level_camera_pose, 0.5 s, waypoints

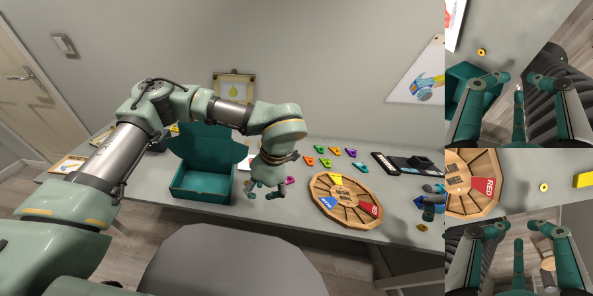R 563 402 146, 0 100 0, 62 0 -79, 34, tips 0 -25 146, 22 12 147, -22 12 146. L 116 401 244, 0 100 0, 82 0 -57, 33, tips 0 24 146, 22 -12 146, -21 -12 146. Base. Camera 525, 0 67 74, 100 0 0
R641600286500600500562500421034t500500500i500500500m500500500 L529600311500600500582500443033t500500500i500500500m500500500 B500500500

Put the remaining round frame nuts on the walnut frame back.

R662616295500600500562500421033 L528615334483597516580523445034
